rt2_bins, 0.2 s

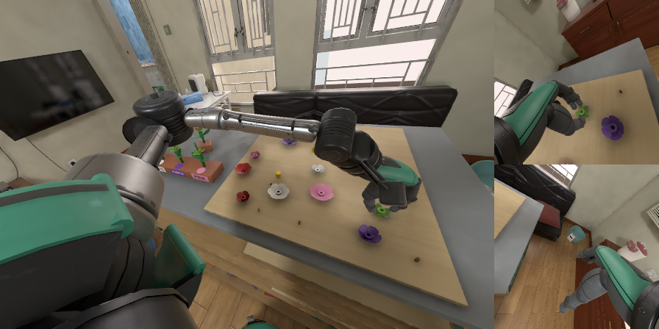R 482 -323 1134, 0 0 -100, 100 0 0, 96, tips 15 -12 123, 21 106 124, 4 106 125, -13 107 122, -28 104 102. L 482 45 889, 7 -6 -100, -73 67 -9, 22, tips 15 -28 124, 24 -65 125, 6 -66 125, -10 -40 66, -22 -39 60. Base. Head 45 30. Camera 165 64 1217, 49 61 -62, 69 -71 -16

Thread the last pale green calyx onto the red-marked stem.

0 128 128 128 128 128 128 0 128 128 128 128 128 128 128 128 128 128 128 128 128 128 128 128 128 122 128 128 128 196 128 128 128 128 128 128 128 128 128 128 128 128 128 128 128 128 128 128 128 128
